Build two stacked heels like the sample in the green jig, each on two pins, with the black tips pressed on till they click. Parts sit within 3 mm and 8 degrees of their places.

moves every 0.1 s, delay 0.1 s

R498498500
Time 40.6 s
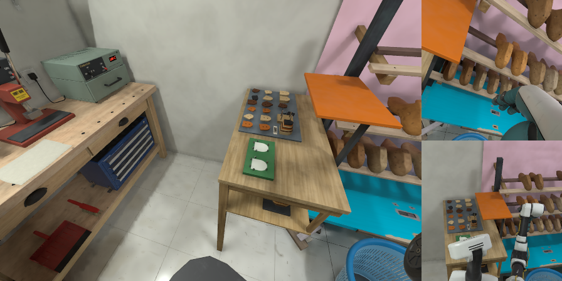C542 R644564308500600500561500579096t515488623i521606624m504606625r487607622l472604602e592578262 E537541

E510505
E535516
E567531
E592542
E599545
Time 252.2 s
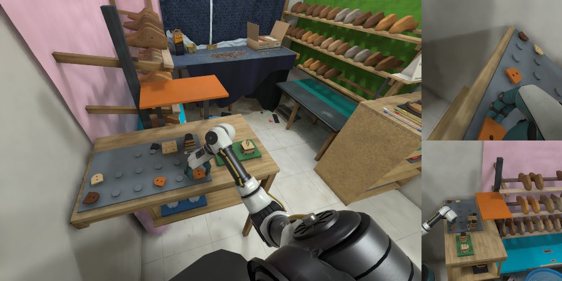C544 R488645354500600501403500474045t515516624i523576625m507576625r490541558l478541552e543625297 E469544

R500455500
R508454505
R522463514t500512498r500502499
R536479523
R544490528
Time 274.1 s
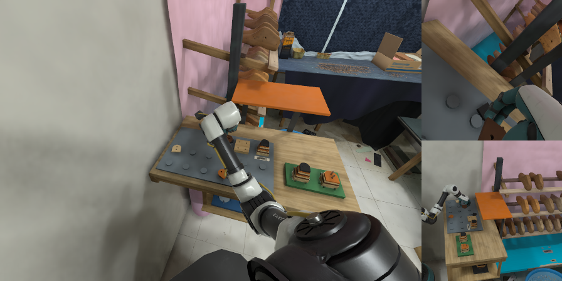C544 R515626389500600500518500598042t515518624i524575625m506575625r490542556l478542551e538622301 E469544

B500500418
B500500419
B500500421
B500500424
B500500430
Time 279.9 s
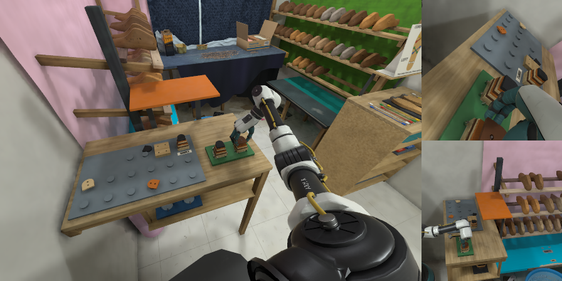C544 R537638393500600503405500469042t515518624i524575625m506575625r490543556l478542551e559595323 E469544

R500502498t499499500i500501500m500501500
Rt499497500i500503500m500503500
Rt500495500i500505500m500505500
Rt500494500i500506500m500506500r500498504l500499504
Rt501496500i500504500r500499503l500499503
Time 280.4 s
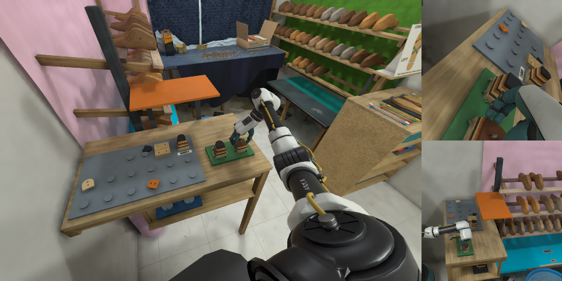C544 R538639393500600503405501469052t514513624i524580625m506580625r490542557l478541551e559595323 E469544

Rm500502500r500498506l501498505
Rl500500503
Rr500500503l500500503
Rr500500502l500500503
Rr500500502l501500502
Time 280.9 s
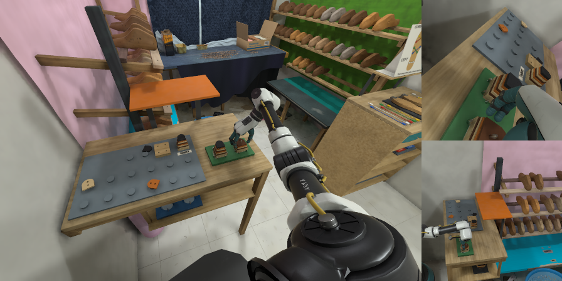C544 R538639393500600503405501469056t515511624i524582625m506582625r490540564l478540558e559595323 E469544

Rr500500502
Rr500500502l501500501
R500491498
R500479498l500499501
R492471499500505500500
R477472500500513500500
R462481501499522500500
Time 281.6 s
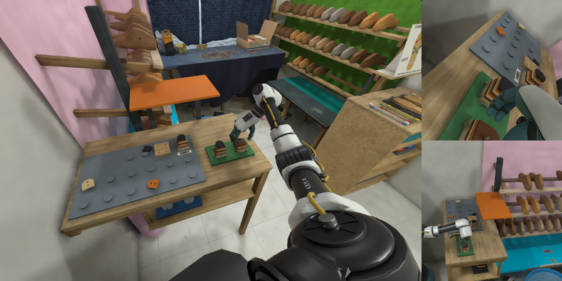C544 R535632393500600503403501474056t515511624i524582625m506582625r490540566l478539560e561595323 E469544

R452490502499529501500
R449496502499531501500
R454498502499529501500
R462498502499523501500
R474499501499517501500
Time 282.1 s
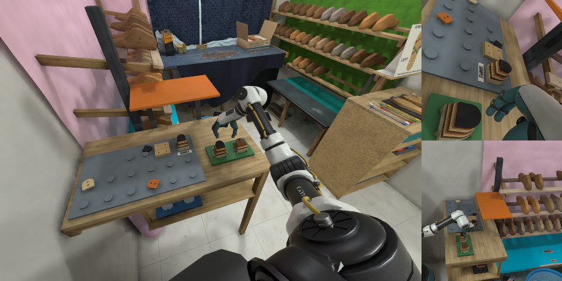C544 R513628395500600501402500521056t515511624i524582625m506582625r490540566l478539560e554604319 E469544

R484498500500510500500
hold
hold
hold
hold
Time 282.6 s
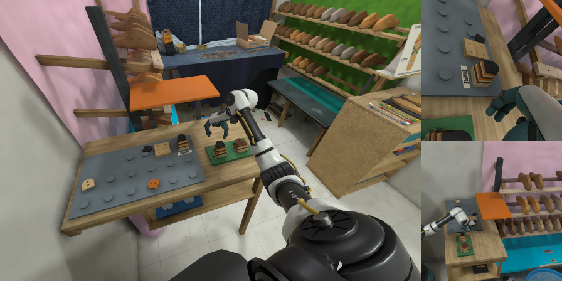C544 R508628396500600500406500533056t515511624i524582625m506582625r490540566l478539560e551606318 E469544

hold
B500500505
B500500515
B500500526
B500500536
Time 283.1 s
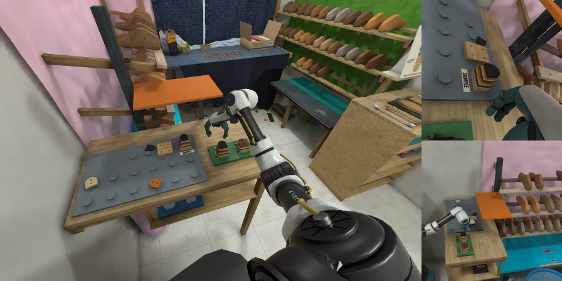C544 R508628396500600500406500533056t515511624i524582625m506582625r490540566l478539560e551606318 E469544

B500500546
B500500554
B500500562
B500500570
B500500575
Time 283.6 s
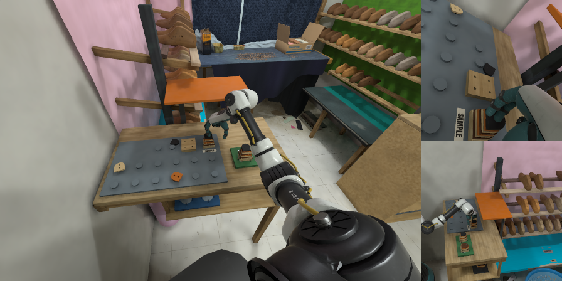C544 R508628396500600500406500533056t515511624i524582625m506582625r490540566l478539560e551606318 E469544

B500500578
B500500582
B500500583
B500500583
B500500582
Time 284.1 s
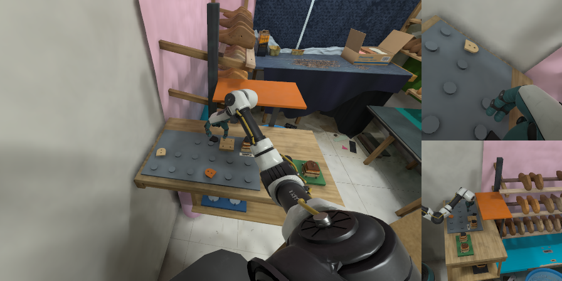C544 R508628396500600500406500533056t515511624i524582625m506582625r490540566l478539560e551606318 E469544

B500500578
B500500573
B500500567
B500500559
B500500552
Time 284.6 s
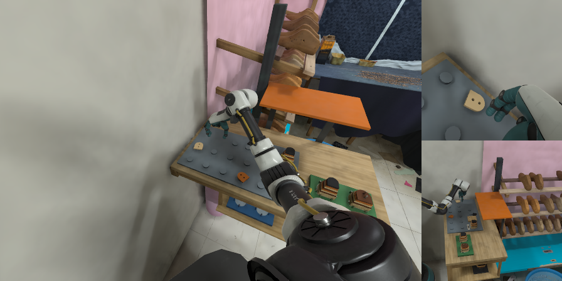C544 R508628396500600500406500533056t515511624i524582625m506582625r490540566l478539560e551606318 E469544

B500500542
B500500533
B500500522
B500500511
hold
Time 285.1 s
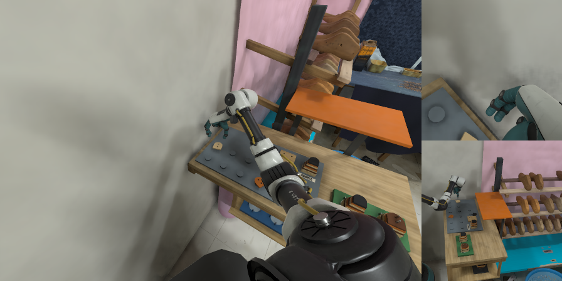C544 R508628396500600500406500533056t515511624i524582625m506582625r490540566l478539560e551606318 E469544

hold
R501507498
R501517498
R502527498500501500500
R503531498
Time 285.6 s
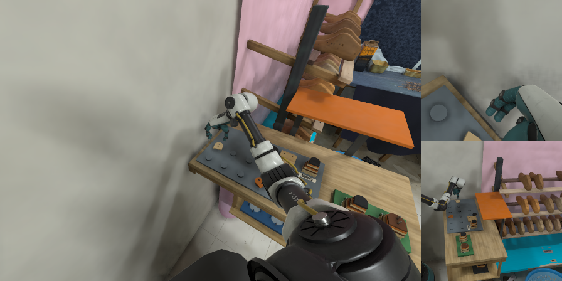C544 R508635396500600500406500533056t515511624i524582625m506582625r490540566l478539560e551608316 E469544

R503529497500501500500
R502524497
R500518498
R500515498
R499507499
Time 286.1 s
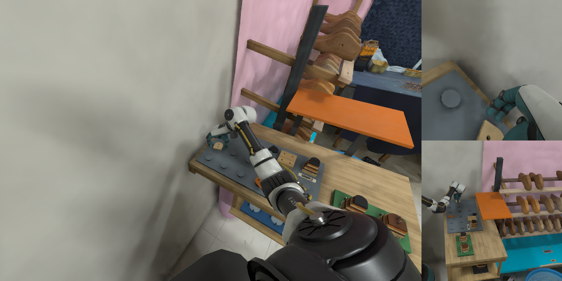C544 R509647395500600500406500534056t515511624i524582625m506582625r490540566l478539560e551611313 E469544

hold
hold
R500498498t500506500i500494500m500494500
Rt500512500i500488500m500488500
Rt500512500i500488500m500488500
Rt500501500i499499500m500499500
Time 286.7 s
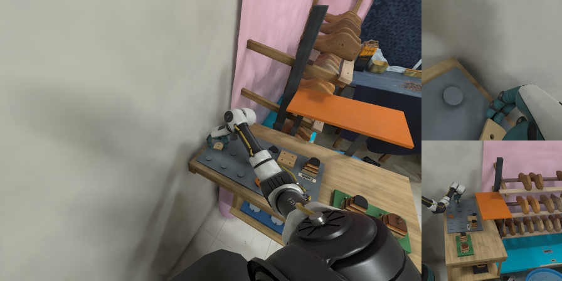C544 R509648395500600500406500534041t515518624i524574626m506574626r490540566l478539560e551611313 E469544

Rt500504499i499499499m500499499r500500499l501500499
Rt501509498i499497499m500497498r500500497l501500497
Rt501511498i500495499m500495498
Rr500500497l501500497
Rt500511498i500493499m500494499r500500497
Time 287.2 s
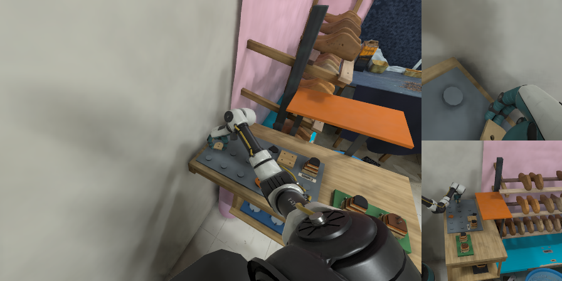C544 R509648395500600500406500534039t515520624i524574625m506574625r490540563l479539557e551611313 E469544

Rl501500498
Ri499494499r500500497l500500498
hold
Rm499493498r500501497l500500498
hold
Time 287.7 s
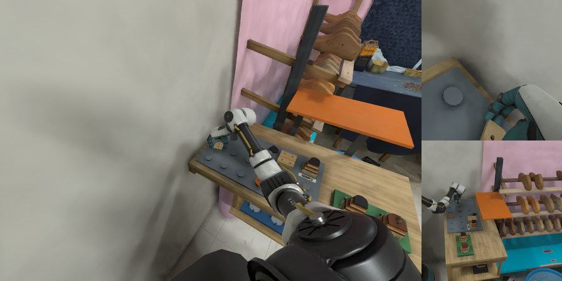C544 R509648395500600500406500534038t515520624i524572625m506573625r490540559l479539554e551611313 E469544

R499498499
Rt501512498r500501499l500501499
R499498499
hold
Rr500501499l500501499
hold
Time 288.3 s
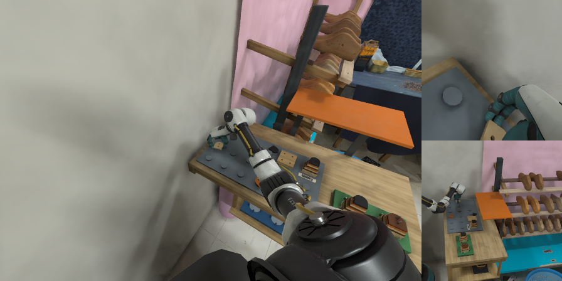C544 R509648395500600500406500534038t515519624i524573625m506573625r490542556l478541551e551611313 E469544

R499492499
R499480499
R500465499
R500453498
R506450494500497500500
R517455487500491500500
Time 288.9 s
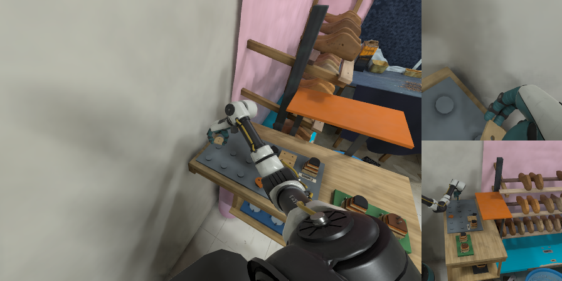C544 R509634395500600500406500534038t515519624i524573625m506573625r490542556l478541551e554607316 E469544

R527469479500485500500
R534485475499482500500
R531495476499483500500
R524499482499487500500
R513499488500492500500
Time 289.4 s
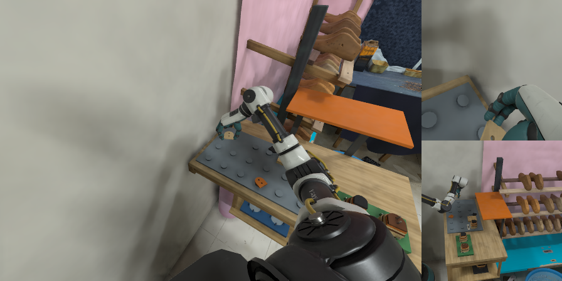C544 R523624386500600501400500509038t515519624i524573625m506573625r490542556l478541551e572598314 E469544

R505499494
hold
hold
hold
hold
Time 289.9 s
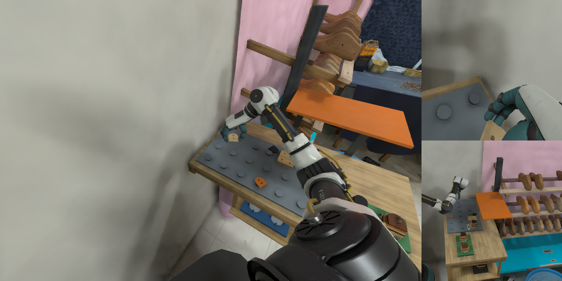C544 R525624384500600500400500504038t515519624i524573625m506573625r490542556l478541551e575597314 E469544

hold
B500500495
B500500486
Rt500512498m501495499r499501499l500501500 B500500474
B500500463
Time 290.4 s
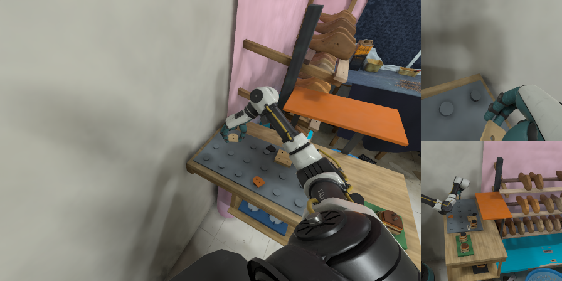C544 R525624384500600500400500504038t515519624i524573625m506573625r490542556l478541551e575597313 E469544

B500500452
B500500443
B500500435
B500500428
B500500423
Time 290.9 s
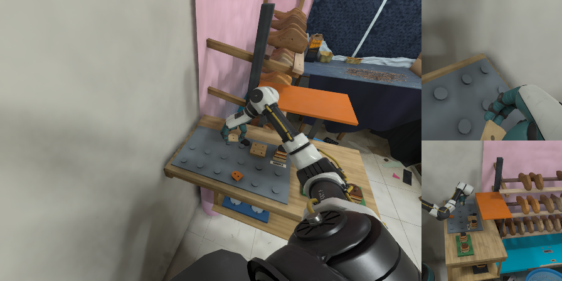C544 R525624384500600500400500504038t514519624i524573625m507573625r489543556l478542551e575597313 E469544

B500500420
B500500419
R499498498500499500500 B500500418
B500500418
B500500422
